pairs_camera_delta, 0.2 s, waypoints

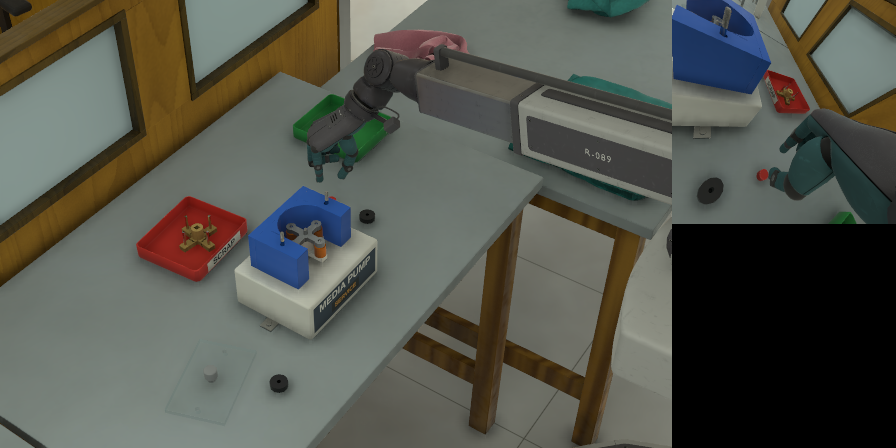R -10 -91 1963, 2 74 67, -98 15 -15, 10, tips 15 27 122, 15 68 123, 6 36 87, -8 31 79, -18 32 70. Base. Camera 1337, -2 -74 -67

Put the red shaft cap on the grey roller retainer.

position x=+2 y=+15 z=+25 rotation rx=+0.4 ry=+0.2 rz=+0.0 grip=+1 thumb thumb_x=+0 thumb_y=-1 thumb_z=+0 index index_x=+0 index_y=+0 index_z=+0 middle middle_x=+0 middle_y=+0 middle_z=+0 ring ring_x=+0 ring_y=+0 ring_z=+0 little little_x=+0 little_y=+0 little_z=+0 | base forward=+0 left=+0 turn_left=+0.0
